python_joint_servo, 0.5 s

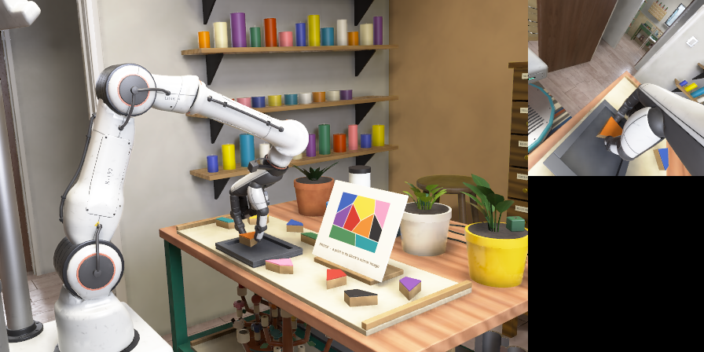R joints 3 11 103 8 94 -143, 510 104 61, -1 -1 -100, -19 98 -1, 20, tips 21 38 176, 21 95 178, 9 64 89, -15 60 80, -31 59 72. Torso joints 385. Base. Camera -204 -1054 483, 54 82 -20, 83 -56 -4
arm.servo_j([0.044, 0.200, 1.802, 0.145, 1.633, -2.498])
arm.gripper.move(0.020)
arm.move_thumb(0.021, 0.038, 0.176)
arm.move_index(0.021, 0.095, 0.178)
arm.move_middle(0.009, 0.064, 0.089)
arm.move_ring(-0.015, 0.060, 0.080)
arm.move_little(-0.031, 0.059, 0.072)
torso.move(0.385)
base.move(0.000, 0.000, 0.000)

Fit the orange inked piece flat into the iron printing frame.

arm.servo_j([0.040, 0.214, 1.808, 0.149, 1.621, -2.511])
arm.gripper.move(0.005)
arm.move_thumb(0.022, 0.048, 0.174)
arm.move_index(0.023, 0.084, 0.176)
arm.move_little(-0.030, 0.059, 0.073)
